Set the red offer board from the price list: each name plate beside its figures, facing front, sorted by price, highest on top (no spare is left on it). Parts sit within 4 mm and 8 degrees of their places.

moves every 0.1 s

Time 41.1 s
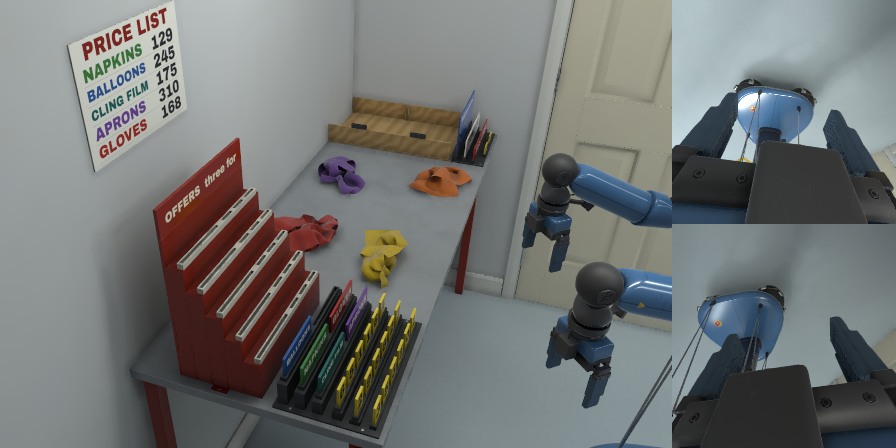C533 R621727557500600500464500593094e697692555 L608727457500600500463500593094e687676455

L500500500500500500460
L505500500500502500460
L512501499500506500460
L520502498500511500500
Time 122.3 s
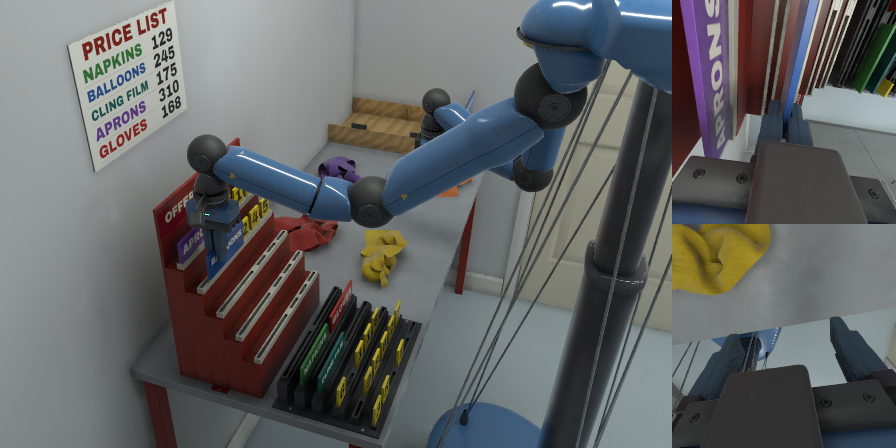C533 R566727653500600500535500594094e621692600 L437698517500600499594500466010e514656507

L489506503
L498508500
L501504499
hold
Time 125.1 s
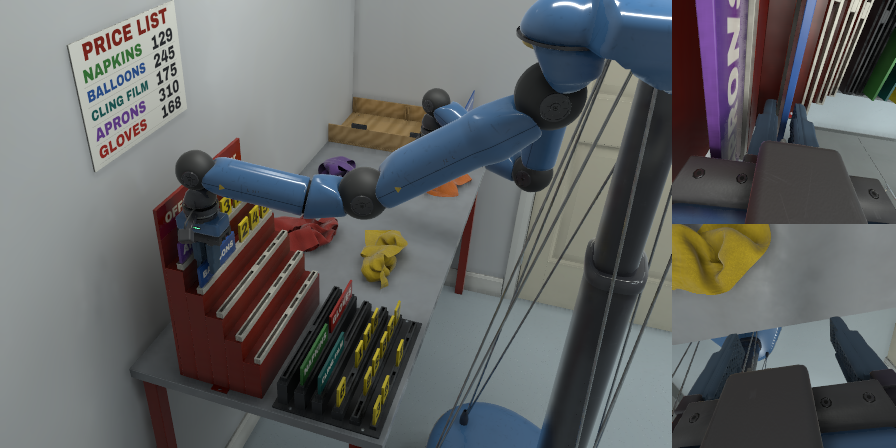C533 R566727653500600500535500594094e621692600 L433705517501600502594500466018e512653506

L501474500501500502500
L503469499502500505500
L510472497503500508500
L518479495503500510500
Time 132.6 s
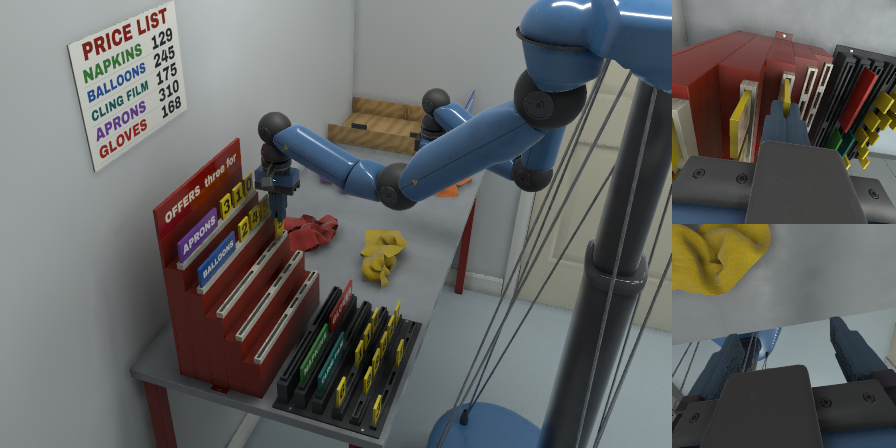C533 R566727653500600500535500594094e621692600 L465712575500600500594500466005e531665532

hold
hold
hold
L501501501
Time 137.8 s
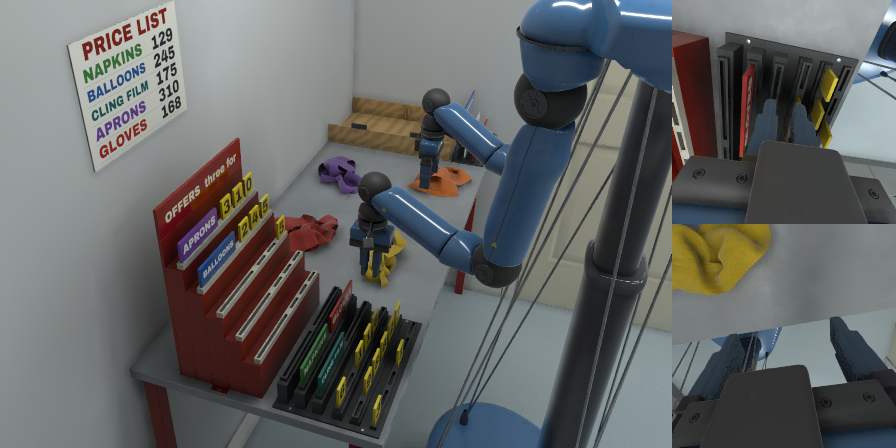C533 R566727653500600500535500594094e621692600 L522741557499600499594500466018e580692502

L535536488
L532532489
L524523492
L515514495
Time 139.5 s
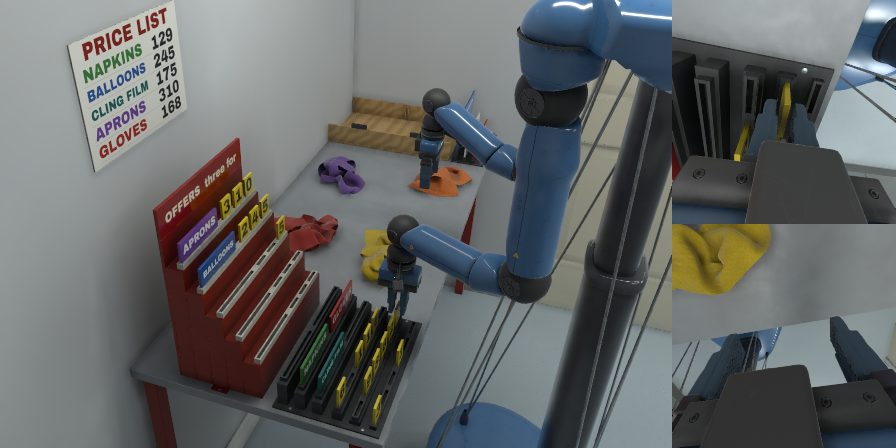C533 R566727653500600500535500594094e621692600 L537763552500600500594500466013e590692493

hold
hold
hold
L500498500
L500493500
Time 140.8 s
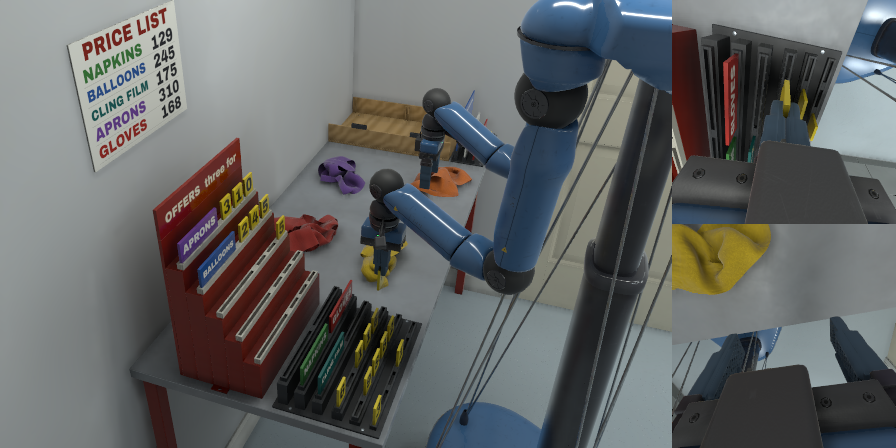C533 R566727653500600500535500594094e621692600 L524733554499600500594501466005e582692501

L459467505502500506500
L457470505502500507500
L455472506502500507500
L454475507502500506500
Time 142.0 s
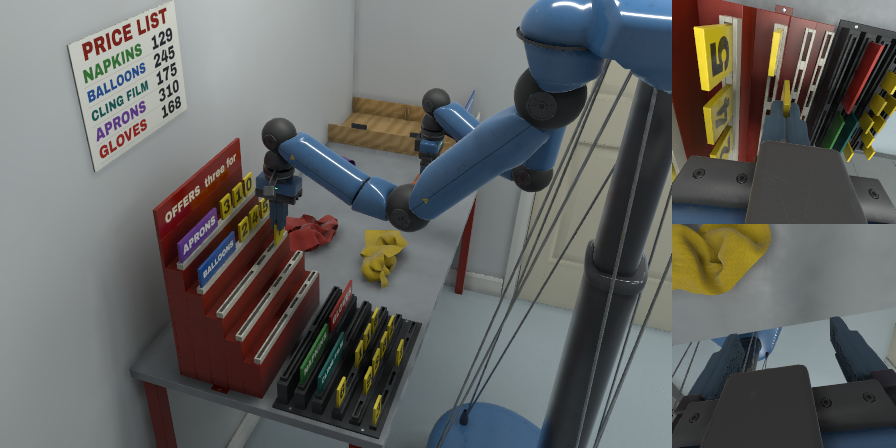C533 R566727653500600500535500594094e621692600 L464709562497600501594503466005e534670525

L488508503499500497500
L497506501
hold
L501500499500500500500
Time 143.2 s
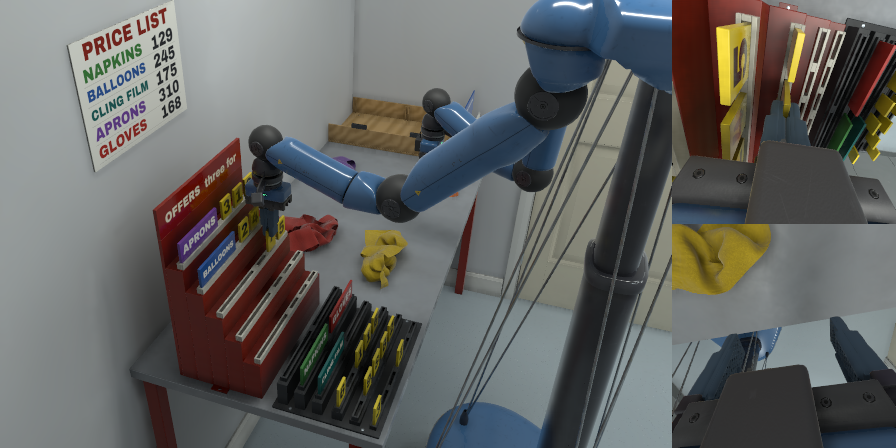C533 R566727653500600500535500594094e621692600 L461714562499600500594500466005e531668526

L501505500
L500505500
L500505500
L500503500
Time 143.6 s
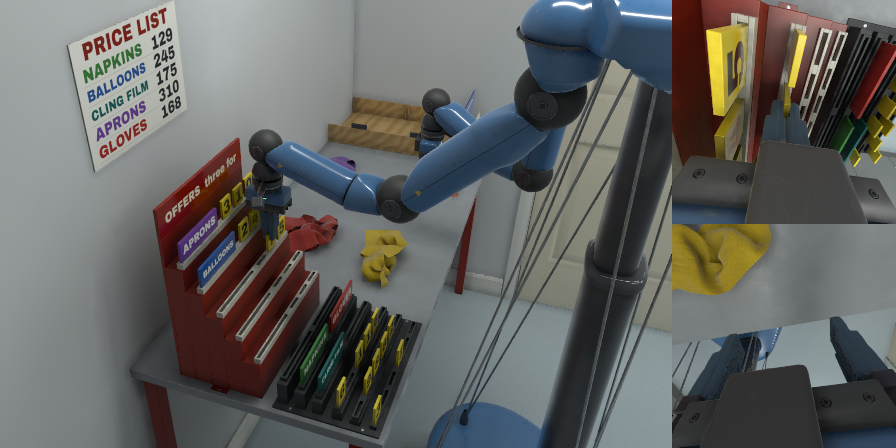C533 R566727653500600500535500594094e621692600 L461716562500600500594500466005e531668526

hold
hold
L501500500500500500513
hold
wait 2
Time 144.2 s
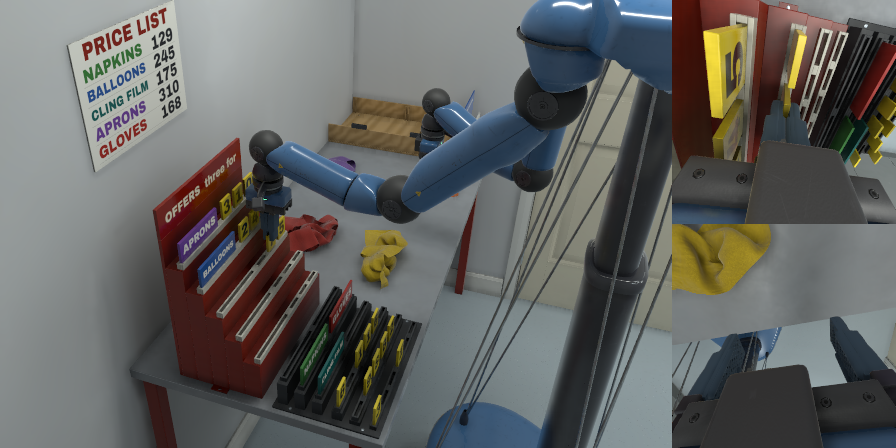C533 R566727653500600500535500594094e621692600 L461717562499600500594500466005e531668525

hold
hold
L500497500
L500490500
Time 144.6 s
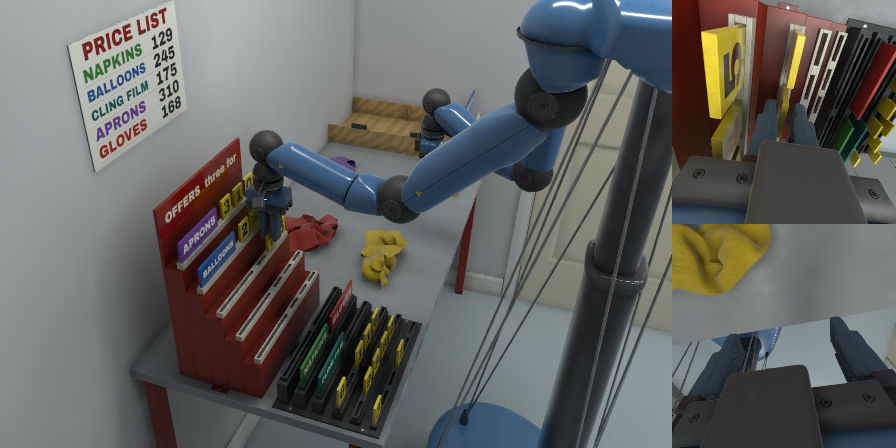C533 R566727653500600500535500594094e621692600 L461716562500600500594500466018e531668525

L500480499501500502500
L501468498503500507500
L505463495504500511500
L511468490504500512500
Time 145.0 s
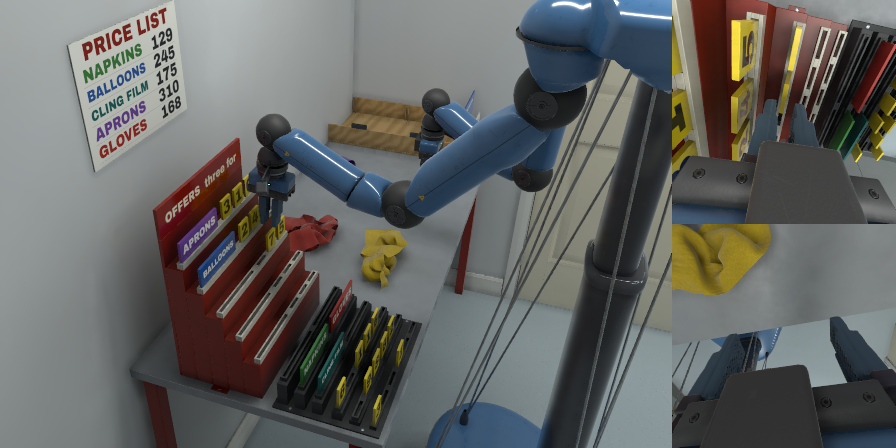C533 R566727653500600500535500594094e621692600 L461706562492600503594508466018e535671524

L518479483504500511500
L526495475503500507500
L532511469501500503500
L534524468499500499500
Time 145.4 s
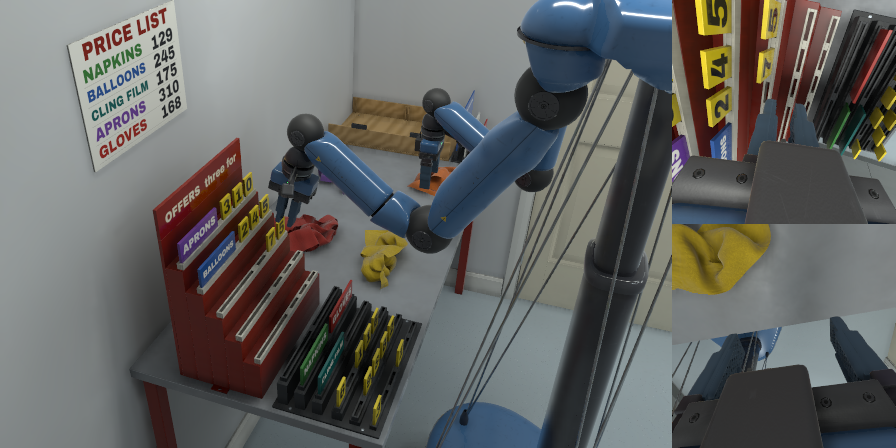C533 R566727653500600500535500594094e621692600 L472701551478597508591523467018e548682516

L533532468498500496500
L531535470498500493500
L531537471497500492500
L530539471496500491500
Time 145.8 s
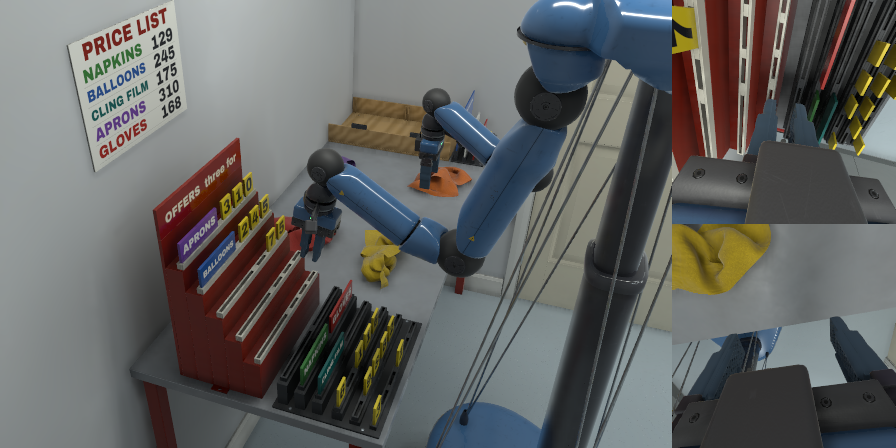C533 R566727653500600500535500594094e621692600 L486716538487599505593514466018e562688507

L529540472496500491500
L529540472497500491500
L529540472498500493500
L528540474
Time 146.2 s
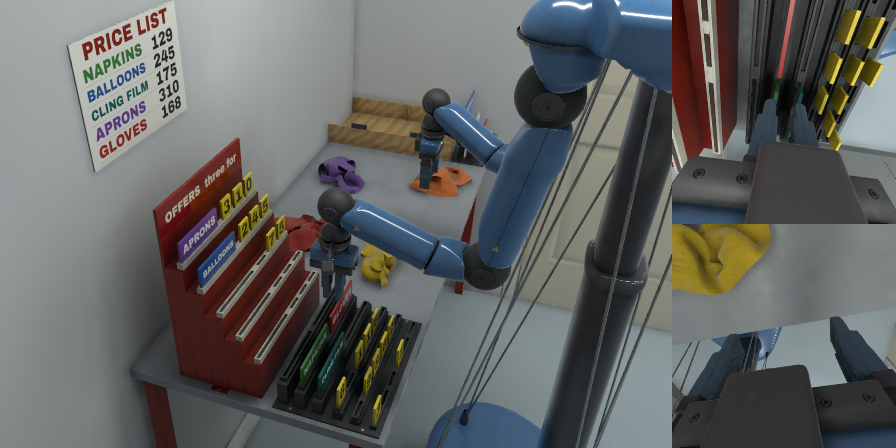C533 R566727653500600500535500594094e621692600 L499734525499600501594501466018e574691501

L527539475
L525537476499500500500
L521531479
L515522485
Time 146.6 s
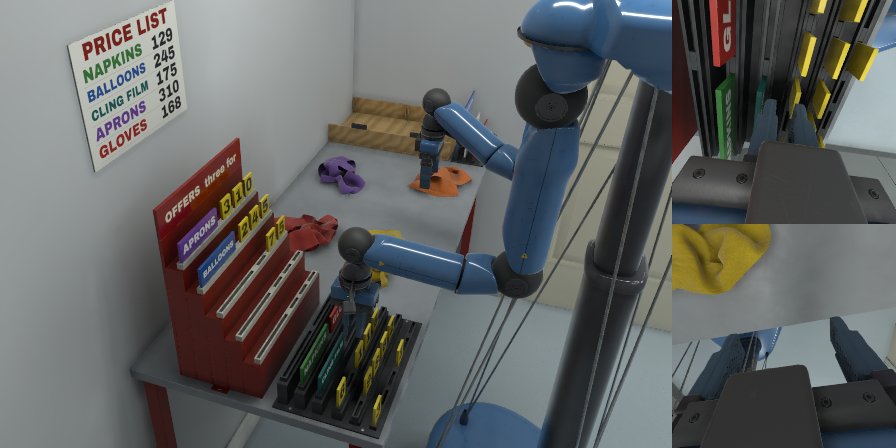C533 R566727653500600500535500594094e621692600 L509748516500600500594500466018e588692496

L509513492
L503505497
hold
L500500500
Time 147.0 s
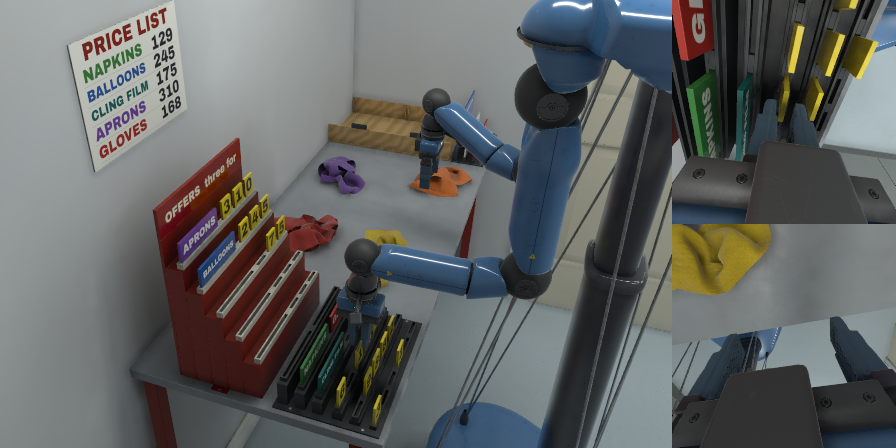C533 R566727653500600500535500594094e621692600 L512753513500600500594500466018e591692496

hold
L501504500
L500514500
L500519500
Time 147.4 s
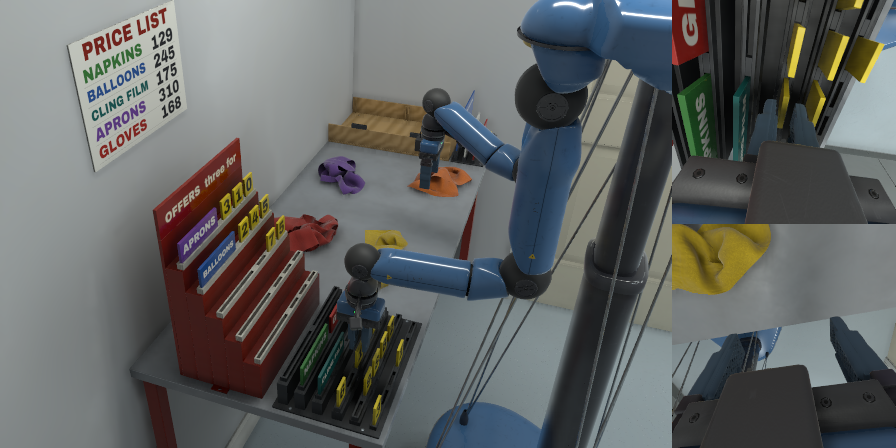C533 R566727653500600500535500594094e621692600 L513758513500600499594500466018e590692496

L500513500
L500505500
L500501500
L500500500
L500500500500500500482
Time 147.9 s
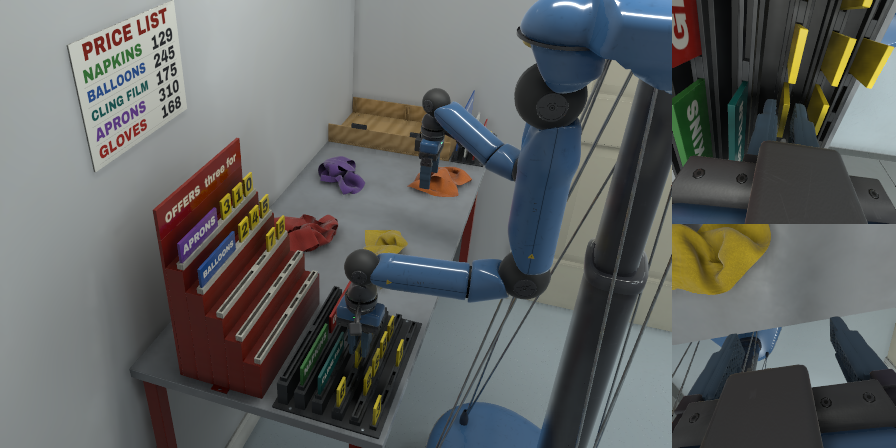C533 R566727653500600500535500594094e621692600 L513760513500600500594500466018e590692496

hold
hold
hold
L500499500
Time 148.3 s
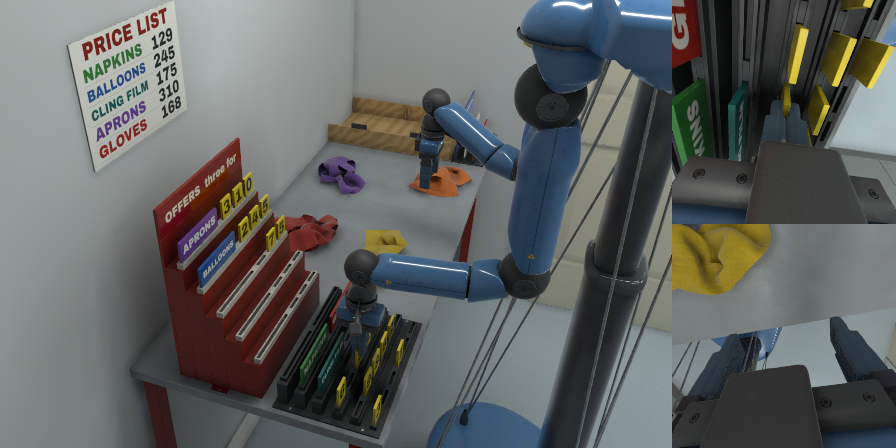C533 R566727653500600500535500594094e621692600 L512760513500600500594500466005e590692496

L500494500
L500487500
L498475501
L495464504
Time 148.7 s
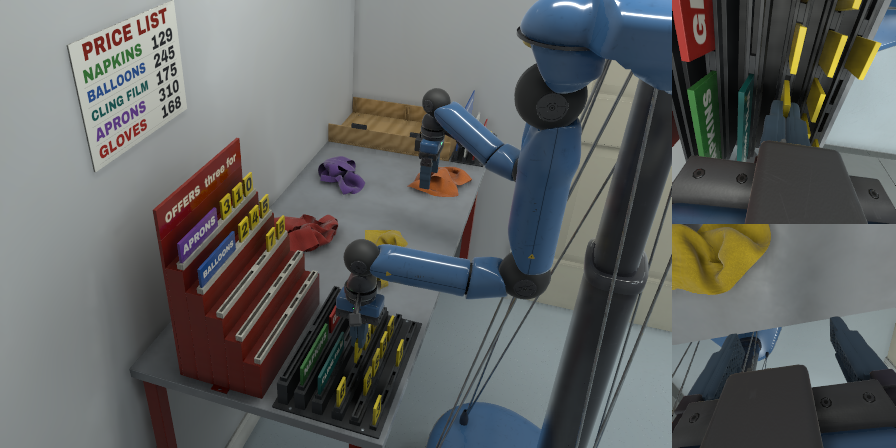C533 R566727653500600500535500594094e621692600 L512752513500600500594500466005e590692496

L488458508
L481456512
L475458516501500500500
L471461519501500501500
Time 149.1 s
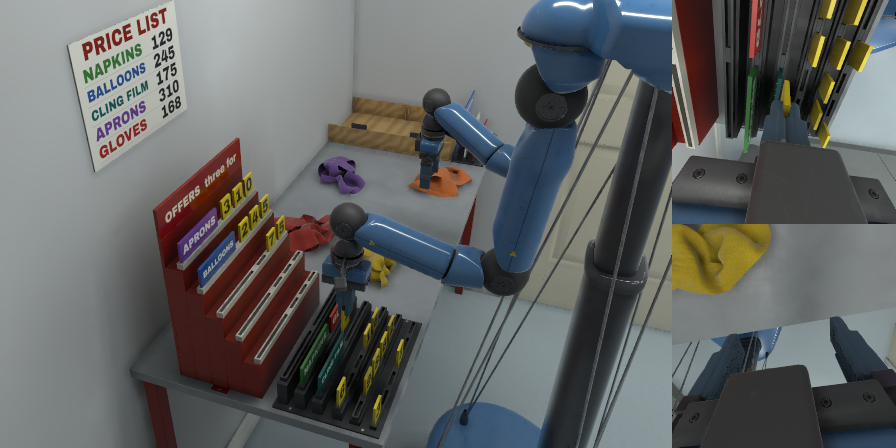C533 R566727653500600500535500594094e621692600 L503733519499600500594501466005e581692498

L468464522501500504500
L466466524502500507500
L464469524503500507500
L462472525503500506500
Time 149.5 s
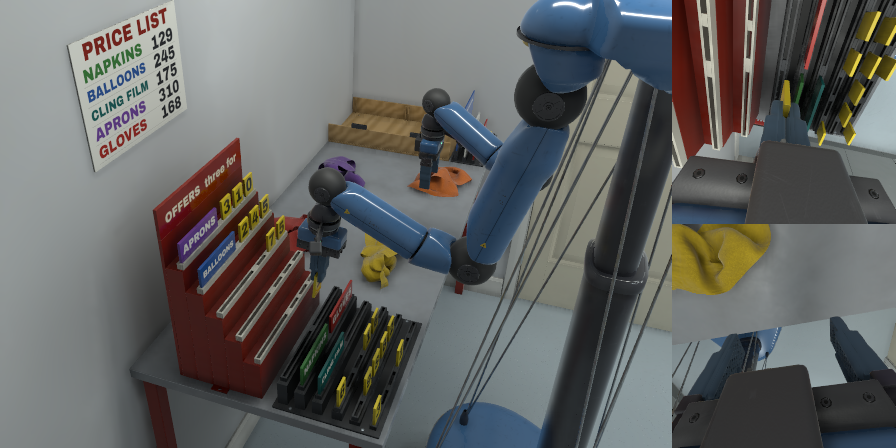C533 R566727653500600500535500594094e621692600 L489720528491600503594509466005e566690503

L461476526
L460479526
L459483526499500499500
L459486526499500497500
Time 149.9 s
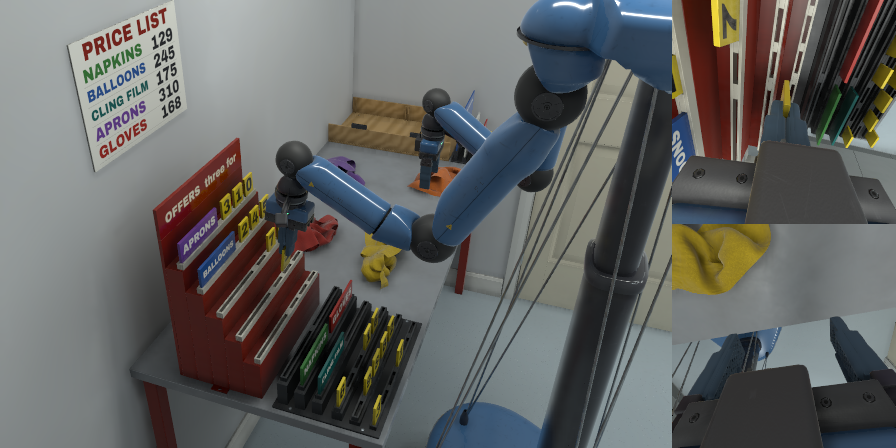C533 R566727653500600500535500594094e621692600 L472711540490599503593511466005e547682512

L462492524499500495500
L467498522498500495500
L477504515498500496500
L488508507499500496500
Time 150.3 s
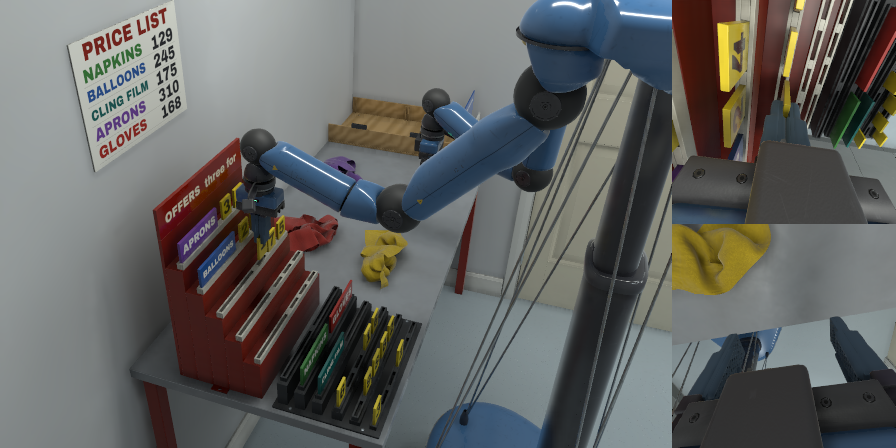C533 R566727653500600500535500594094e621692600 L457710549499600500594501466005e530670519

L496507502
hold
hold
hold
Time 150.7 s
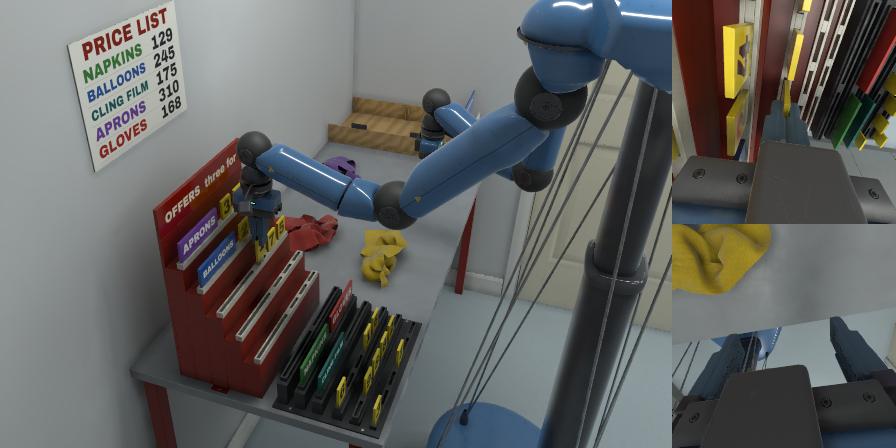C533 R566727653500600500535500594094e621692600 L456711550500600500594500466005e529668520

hold
L500502500
L500504499
L500505499
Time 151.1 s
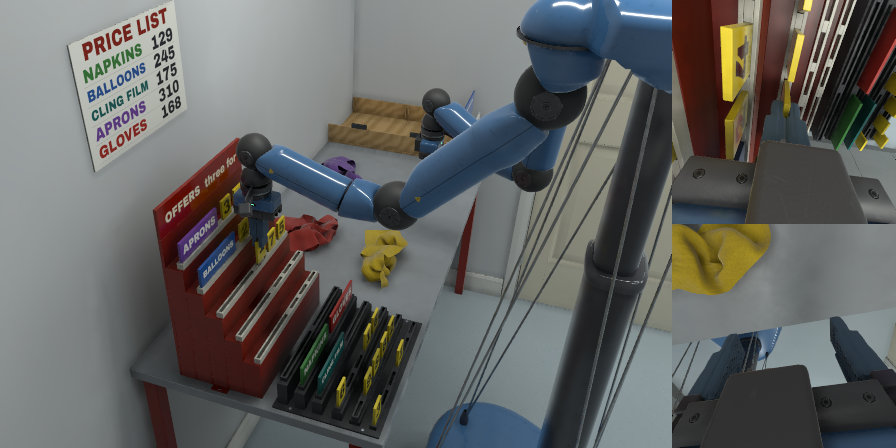C533 R566727653500600500535500594094e621692600 L456713549500600500594500466005e529668520

L500505499
L501505500
L501506500
L500506500
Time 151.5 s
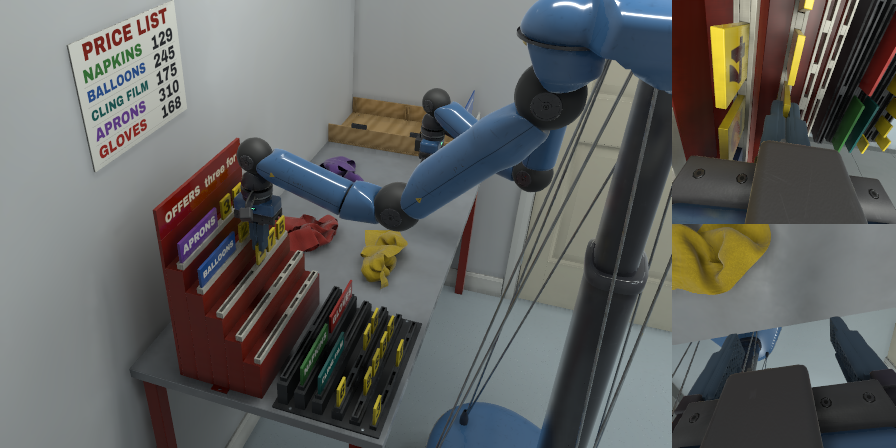C533 R566727653500600500535500594094e621692600 L456715549499600500594501466005e529669520

L500505500
L500503500
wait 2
L501500500500500500513
hold
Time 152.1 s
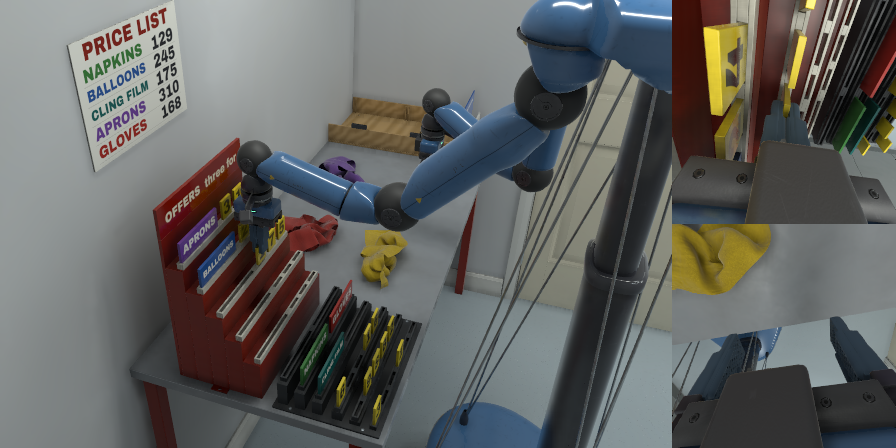C533 R566727653500600500535500594094e621692600 L456716549500600500594500466005e530669520

hold
hold
hold
hold
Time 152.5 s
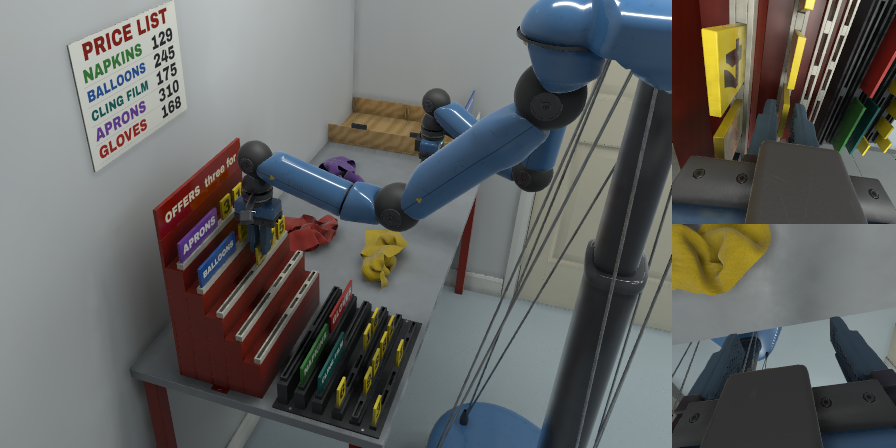C533 R566727653500600500535500594094e621692600 L456717549500600500594500466018e530669520

L500499499
L500494499
L500487500
L500476500501500504500
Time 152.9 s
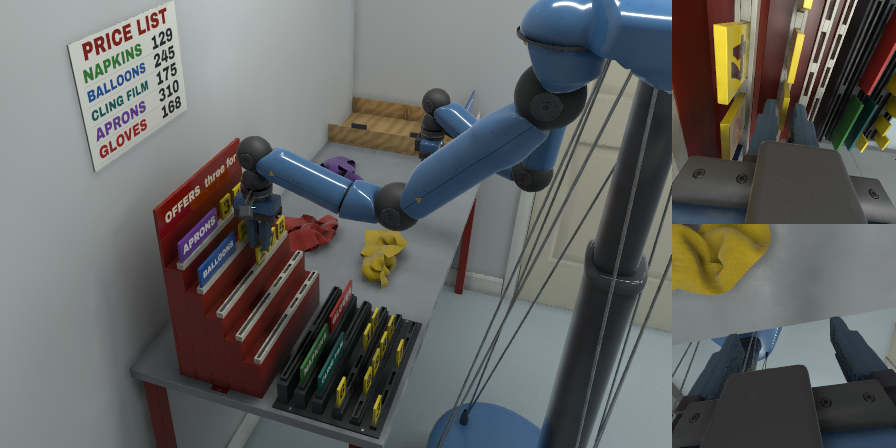C533 R566727653500600500535500594094e621692600 L456712549499600500594501466018e529669520

L502466498503500509500
L506463493505500512500
L511465486505500514500
L518477477504500512500
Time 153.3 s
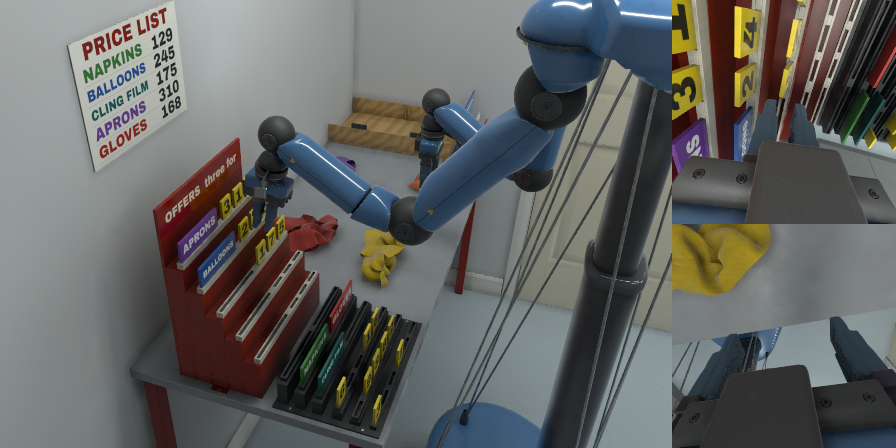C533 R566727653500600500535500594094e621692600 L459697545480598507592521466018e536675516

L524491468503500508500
L527506462502500504500
L528519461500500500500
L528528462498500497500
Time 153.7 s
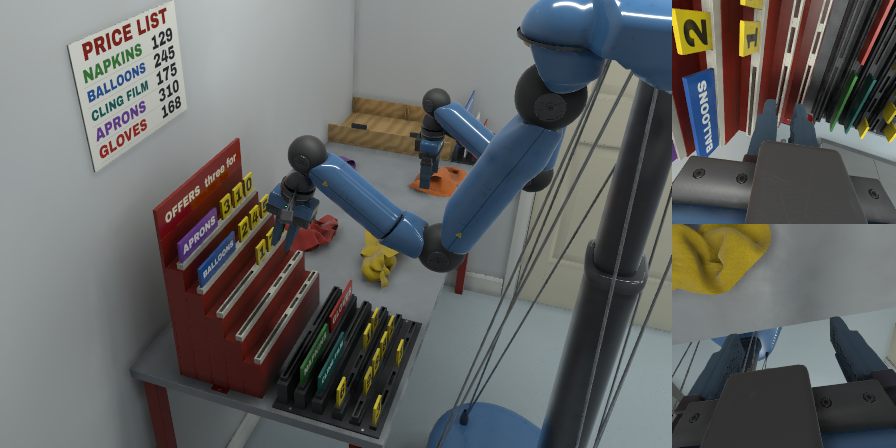C533 R566727653500600500535500594094e621692600 L470700531475596509591527467018e551684507

L526532463498500495500
L525534465497500493500
L525537467496500491500
L524539469496500490500
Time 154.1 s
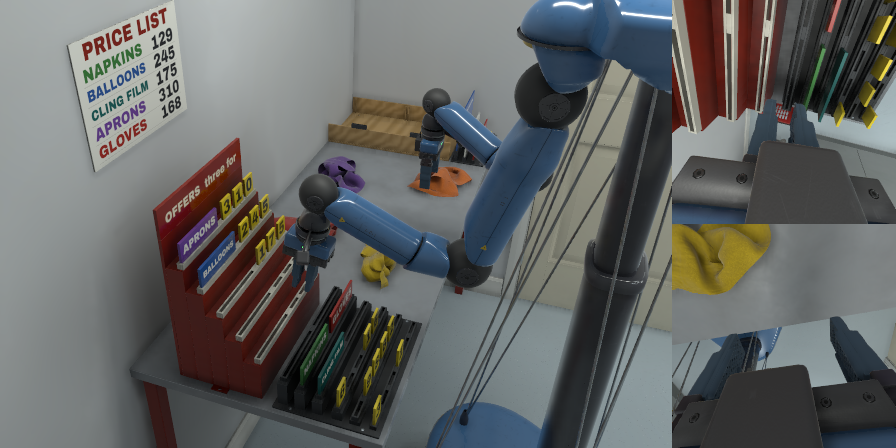C533 R566727653500600500535500594094e621692600 L483718513487599505593514466018e563689500

L522541470496500490500
L520542472497500492500
L519544473497500493500
L517543477498500495500
